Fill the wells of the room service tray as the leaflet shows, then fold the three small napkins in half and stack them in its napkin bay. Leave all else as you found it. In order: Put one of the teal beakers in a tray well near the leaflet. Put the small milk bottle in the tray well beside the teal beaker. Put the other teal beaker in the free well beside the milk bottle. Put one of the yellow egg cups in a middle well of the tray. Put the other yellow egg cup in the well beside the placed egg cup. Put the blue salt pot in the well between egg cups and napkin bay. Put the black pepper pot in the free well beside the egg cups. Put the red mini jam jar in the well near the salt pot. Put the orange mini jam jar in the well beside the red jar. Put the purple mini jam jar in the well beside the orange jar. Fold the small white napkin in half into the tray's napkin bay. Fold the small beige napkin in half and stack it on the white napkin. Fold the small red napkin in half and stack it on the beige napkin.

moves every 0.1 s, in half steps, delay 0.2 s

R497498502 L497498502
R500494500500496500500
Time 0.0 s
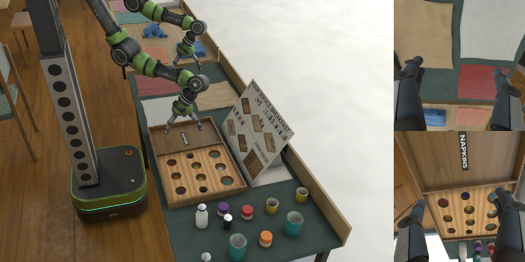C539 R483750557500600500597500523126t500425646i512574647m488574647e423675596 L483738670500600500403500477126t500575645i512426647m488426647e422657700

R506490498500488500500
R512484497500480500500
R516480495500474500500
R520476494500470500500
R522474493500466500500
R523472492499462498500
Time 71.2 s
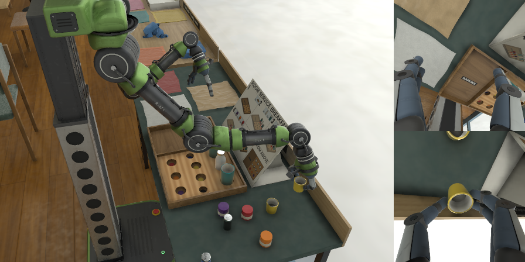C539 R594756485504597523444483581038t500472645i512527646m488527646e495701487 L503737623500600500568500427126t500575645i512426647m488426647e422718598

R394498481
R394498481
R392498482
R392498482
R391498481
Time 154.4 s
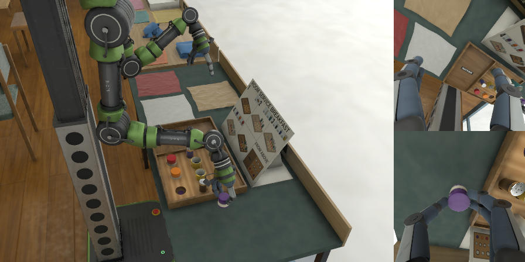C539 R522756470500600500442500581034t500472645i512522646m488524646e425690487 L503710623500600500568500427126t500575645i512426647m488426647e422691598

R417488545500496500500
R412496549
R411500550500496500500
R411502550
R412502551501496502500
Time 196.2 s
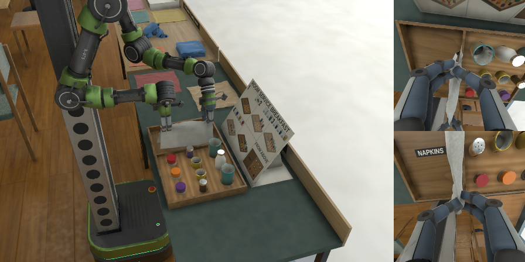C539 R464744553500600499527499404000t500497641i512508645m488507644e384679522 L511744564500600502528502404000t500496641i512485644m488487645e431686623

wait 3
R497502502 L497502502
R496508505 L496508505
R494520509 L496518508
R493528512 L496528512
R494534516 L494534516
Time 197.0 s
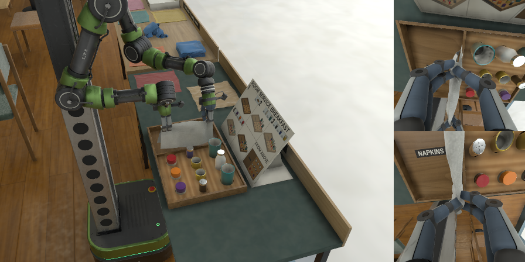C539 R464745554500600499527499404000t500497641i512508645m488507644e384679522 L511745564500600502528502404000t500496641i512485644m488487645e431686623

R492536517 L493536519
R492536520 L493536522
R491536523 L493534522
R491534526 L492534524
R491532526 L489532527
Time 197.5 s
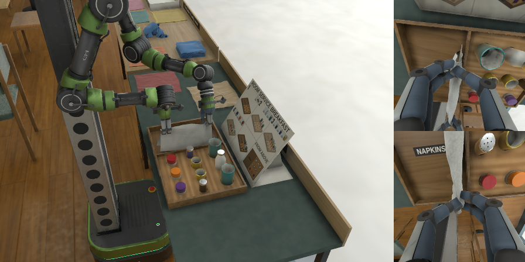C539 R463752557500600498527499404000t500497641i512508645m488507644e386679518 L510752567500600502528502404000t500496641i512485644m488487645e430687625

R490530528 L490532528
R490528528 L489528531
R489528531 L489528531
R489528531 L491528533
R488528532 L489528531
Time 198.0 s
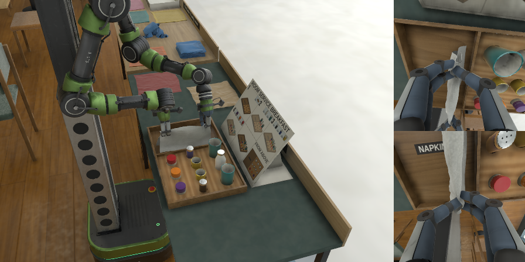C539 R461759563500600498527498404000t500497641i512508645m488507644e390680512 L508759573500600502528502404000t500496641i512485644m488487645e427688627

R489528531 L489528531
R488528532 L489526531
R489526531 L489526531
R489526531 L488526532
R489526531 L489528534
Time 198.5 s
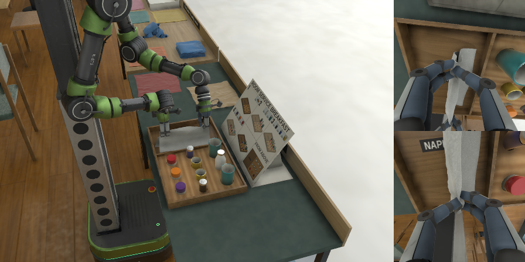C539 R460765569500600498527498404000t500497641i512508645m488507644e396682508 L507764579500600501528502404000t500496641i512485644m488487645e425689630

R489528531 L489528534
R488528532 L489528531
R491526533 L489526531
R489526534 L489526531
R489524534 L489524534
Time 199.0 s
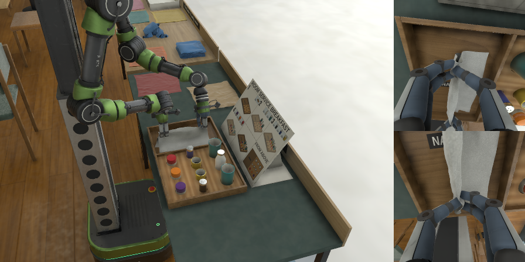C539 R458770575500600498527498404000t500497641i512508645m488507644e402684506 L505770585500600502528502404000t500496641i512485644m488487645e423689632

R489524534 L487524535
R488520532 L489520534
R488516529 L490516528
R491510523 L491510523
R495506518 L494506516
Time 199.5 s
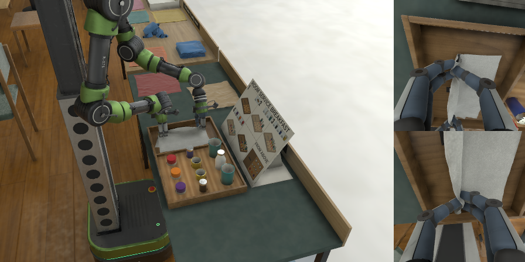C539 R456775581500600498527498404000t500497641i512508645m488507644e409685506 L503775592500600502528502404000t500496641i512485644m488487645e421690633

hold
hold
L497500502
hold
hold
